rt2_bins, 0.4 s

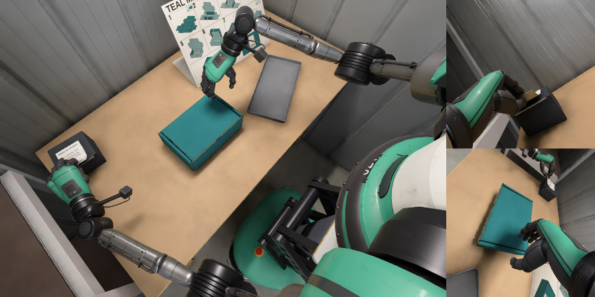R 535 -110 936, -4 -13 -99, 30 94 -13, 52, tips 15 13 124, 21 80 126, 4 80 125, -12 81 122, -28 83 109. L 700 367 906, 79 -14 -60, -60 10 -80, 0, tips 16 -41 123, 21 -52 125, 4 -52 125, -12 -47 120, -27 -50 110. Base. Camera 213 249 1504, 29 -32 -90, -75 -66 -1

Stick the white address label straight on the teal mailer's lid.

0 128 128 128 128 128 128 115 128 128 128 128 128 128 128 128 128 128 128 128 128 128 128 118 122 173 128 129 128 255 127 127 129 128 129 128 128 128 128 128 126 129 128 128 128 128 128 128
